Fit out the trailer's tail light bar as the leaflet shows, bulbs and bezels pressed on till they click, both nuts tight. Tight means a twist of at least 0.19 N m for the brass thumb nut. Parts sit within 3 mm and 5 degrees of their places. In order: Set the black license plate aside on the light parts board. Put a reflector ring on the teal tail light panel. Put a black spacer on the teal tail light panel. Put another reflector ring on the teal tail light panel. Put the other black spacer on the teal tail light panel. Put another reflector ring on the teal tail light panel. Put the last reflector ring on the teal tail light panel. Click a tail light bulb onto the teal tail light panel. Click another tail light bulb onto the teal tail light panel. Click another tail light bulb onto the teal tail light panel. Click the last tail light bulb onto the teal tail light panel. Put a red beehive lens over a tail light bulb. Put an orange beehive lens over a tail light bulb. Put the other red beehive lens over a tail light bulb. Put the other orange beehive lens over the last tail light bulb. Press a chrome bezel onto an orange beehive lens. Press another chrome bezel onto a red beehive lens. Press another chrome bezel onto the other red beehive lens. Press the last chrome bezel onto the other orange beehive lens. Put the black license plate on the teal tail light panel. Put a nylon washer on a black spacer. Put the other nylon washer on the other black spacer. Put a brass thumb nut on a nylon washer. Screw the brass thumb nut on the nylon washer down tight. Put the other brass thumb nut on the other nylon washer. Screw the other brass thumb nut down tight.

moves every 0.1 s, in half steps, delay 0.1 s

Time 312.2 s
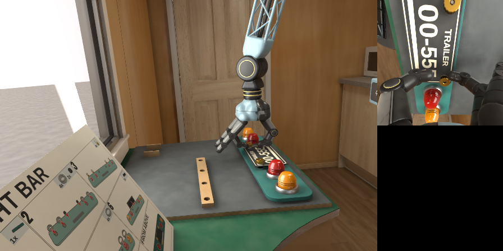C515 R551583473499600500400499498032t500473658i530624657m500528661r470622659e589407450

R502500548m500496499
R480500534m500495498
R450500512e476518487
R461502482m500499499e481510471
R491500459m500501500
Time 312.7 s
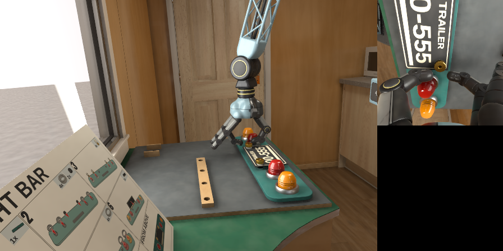C515 R546583481500600500400500499029t500472658i530624657m500525660r470622659e587409452

R501498446
R495500443t500504499
R516502465
R548500495t500505498
R542498523t500502499
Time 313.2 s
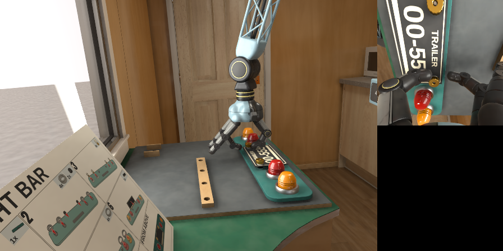C515 R546583470500600500400500499031t500471658i530624657m500526660r470622659e587408445

R512500538t500500501
R498502547t500499501
R502502548t500499500m500496499
R480500534m500495499
R450500512
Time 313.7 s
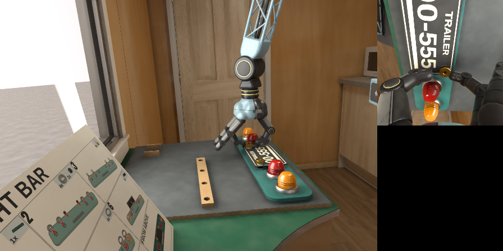C515 R551583479500600500400500499032t500472658i530624657m500528661r470622659e589408452

R461500482m500499500
R491500459
R501498446t500501500m500501500
R495500443
R516500465t500505499
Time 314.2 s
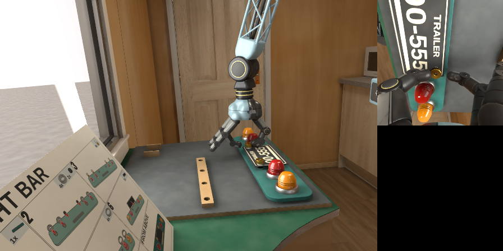C515 R546583475500600500400500499033t500468659i530624657m500525660r470623659e587409449

R548500495
R542500523
R512500538t500501500
R498500547t500499500
R502500548t500499500m500496499
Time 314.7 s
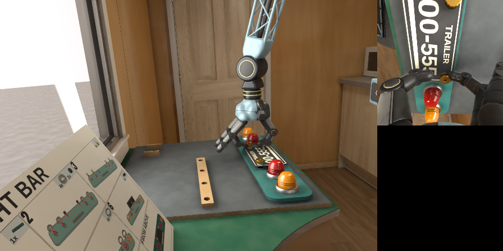C515 R551583474500600500400500498033t500473658i530624657m500529661r470623659e589407450

R480500534
R450500512m500496499
R461502482m500499500e479510473
R492500460
R501498446t500501500
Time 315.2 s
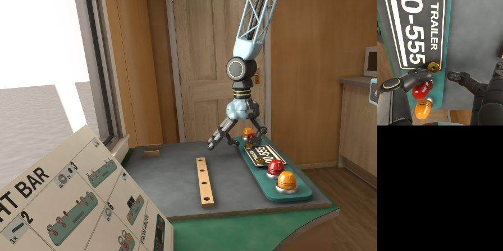C515 R545584479500600500400500499031t500470658i530624657m500525660r470623659e586409450

R494500445
R516502465t500505498
R547500494t500505498
R542498523t500502499
R512500538
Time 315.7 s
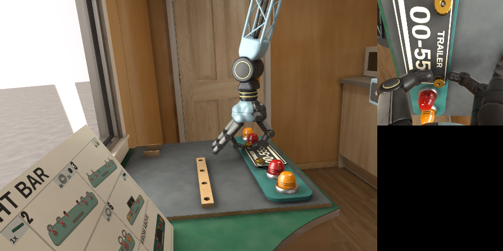C515 R550584471500600500400500499029t500472658i530624657m500525660r470623659e588407447

R499502545m500499500
R506502547t500499500
R495500527m500496499
R477500502m500495498
R478500480m500498499
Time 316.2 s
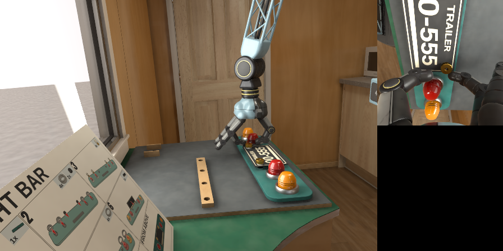C515 R550583480500600500400500499030t500472657i530624657m500526660r470623659e588408453

R492500472m500501500
R500498480m500501500
R500500492
hold
hold
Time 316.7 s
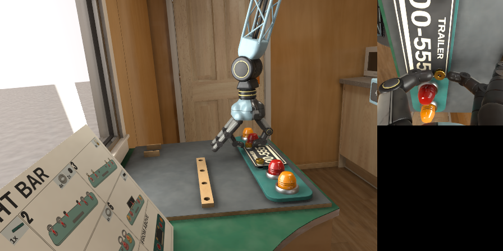C515 R548584475500600500400500499030t500472657i530624657m500525660r470623659e587408450

hold
R500500520
R496502537
R484502532
R474502511
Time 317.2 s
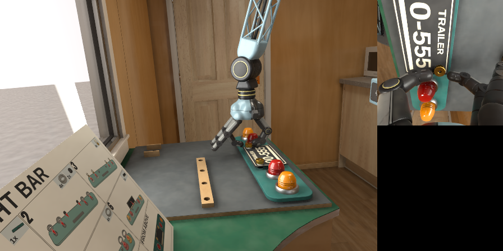C515 R548584479500600500400500499030t500472657i530624657m500525660r470623659e587409452

R485500481
R501500460
R501500446t500501500
R495500443
R516500465t500505499
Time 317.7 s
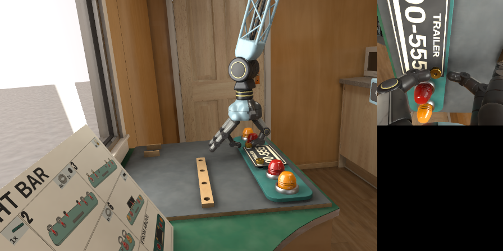C515 R546584473500600500400500499034t500468659i530624657m500525660r470623659e586409447

R545500495t500505499
R542500523t500502500
R512500538
R501500547t500499500m500498500
R502500548
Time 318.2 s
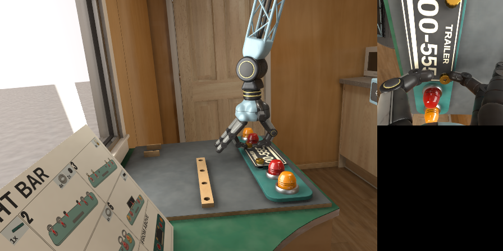C515 R551584475500600500400500498033t500473658i530624657m500529661r470623659e589408452

R478500532m500495499e487512507
R450500509
R459500481m500499500
R492500460
R501500446m500501500
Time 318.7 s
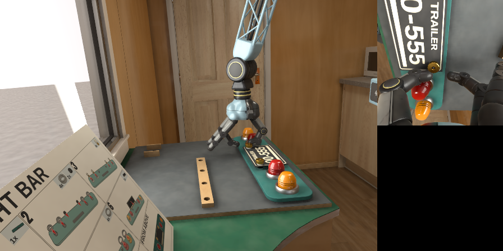C515 R545584479500600500400500499032t500470658i530624657m500525660r470623659e586410450

R495502443t500503499
R516502465t500505499
R548500495t500505499
R541498522t500502500
R512498538
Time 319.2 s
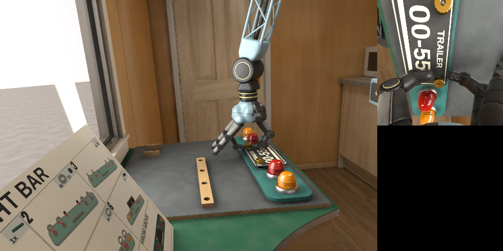C515 R550584471500600500400500499030t500472658i530624657m500526660r470623659e587408447

R499502548
R502502548t500499500m500496499
R478500532m500495499
R450500512m500496499
R461500482m500499500
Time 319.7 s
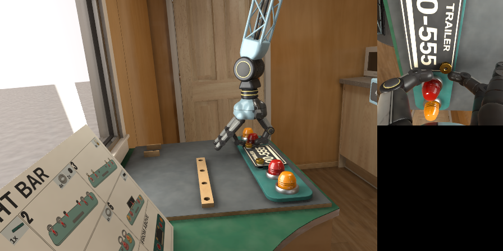C515 R550584481500600500400500499030t500472658i530624657m500526660r470623659e588409454

R492500460
R501498446t500501500m500501500
R495500443
R516502465t500505498
R547500494t500506498
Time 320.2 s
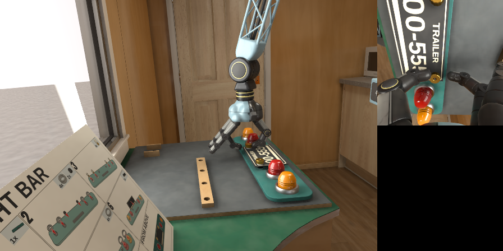C515 R545584472500600500400500499033t500469659i530624657m500525660r470623659e586409448

R542498523t500503499
R513500540t500501500
R499502545t500499500
R501502547m500496499
R480500534t500499500m500495498e487512507
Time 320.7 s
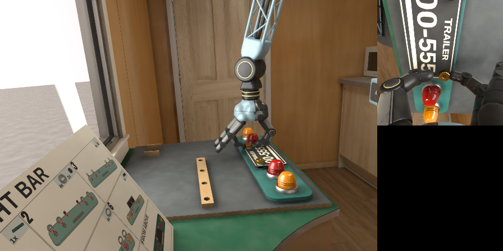C515 R551584476500600500400500498033t500473658i530624657m500530661r470623659e588408452

R450500512m500496499
R459500481m500499500
R492500460
R501498446
R495500441t500502500
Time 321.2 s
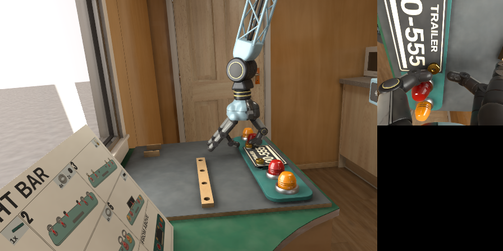C515 R545584478500600500400500499031t500471658i530624657m500525660r470623659e586410451

R502502459
R520500495t500505499
R524500524t500504499
R511500534t500501499
R501500524
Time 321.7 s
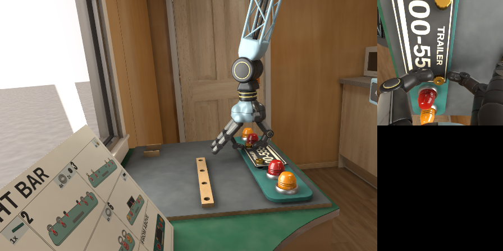C515 R548584473500600500400500499029t500473658i530624657m500525660r470623659e587408448

Rt500499500
hold
hold
hold
R500498497500470500500
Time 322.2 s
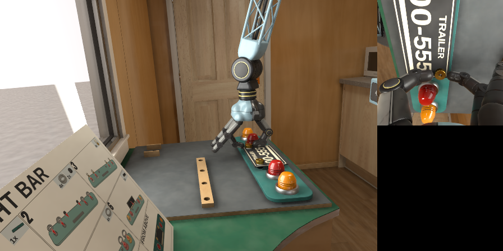C515 R548584476500600500400500499029t500473658i530624657m500525660r470623659e587409450

R499496496500442500500t500502500m500498500r500502498
R499498496500434500500t500505500m500495500
R499500499500442500500t500509500m500492500
R500500500500464500500t500511500m500490500
R500498500500486500500t500501499i500499501m500496498r500501499
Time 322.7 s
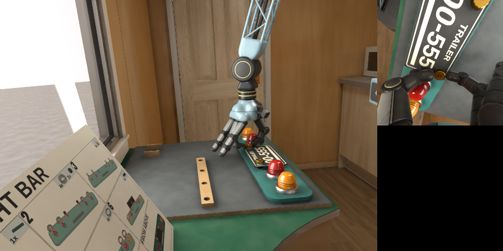C515 R548584475500600500410500457021t500476658i530624657m500521660r470622659e589408455

Rt500506495i500496503m500487492r500498501
R499502499500506500500t500512491i500492506m500478484r500495504
R500500500500526500500t500514491i500493506m500477485r500493505
R501498501500546500500t500516492i500492506m500476486r500494504
R499498501500566500500i500492506r500496503
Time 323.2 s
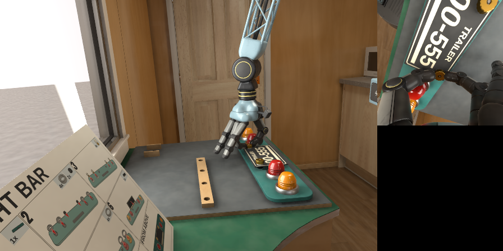C515 R548584475500600500409500458017t500478657i530618662m500518659r470614666e589408455

R499496501500576500500i500492506
R499498501500568500500i500492505r500501499
R499498501500554500500i500492505e491502470
R499498501500532500500
R500498500i500495503
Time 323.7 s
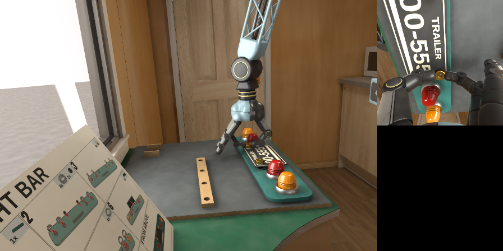C515 R548584475500600500401500514017t500478657i530606671m500518659r470605672e586409448

hold
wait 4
R500496500
hold
hold
R500496500500524500500
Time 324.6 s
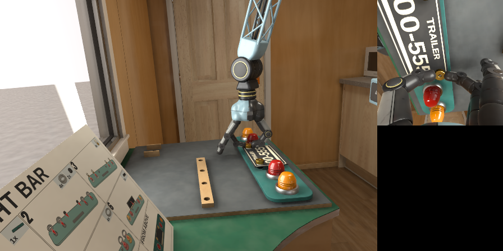C515 R548584475500600500402500519017t500479657i530601674m500518659r470603673e586409447

R500496500500548500500
R499498501500554500500
R499498501500548500500
R500498503500530500500
R499498501500514500500
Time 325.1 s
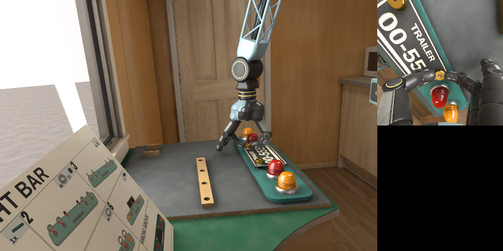C515 R548584475500600500413500550017t500478657i530601674m500519660r470603674e585409443

hold
hold
hold
R499498501500524500500
R500498503500548500500
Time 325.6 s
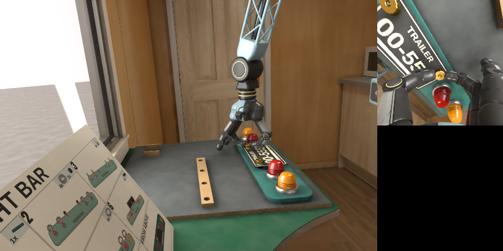C515 R548584475500600500417500555017t500478657i530601674m500519660r470603674e585409442

R500498503500556500500
R500498503500550500500
R500498503500532500500
hold
hold
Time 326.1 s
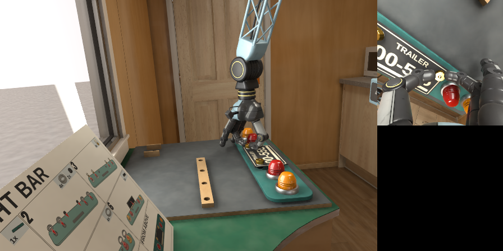C515 R547584475500600500442500582017t500478657i530601674m500519660r470603674e583410437

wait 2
Rt500508496m500486493r500503498
Rt500499500m500499500r500501500
Rm500501500
hold
Rt500500499
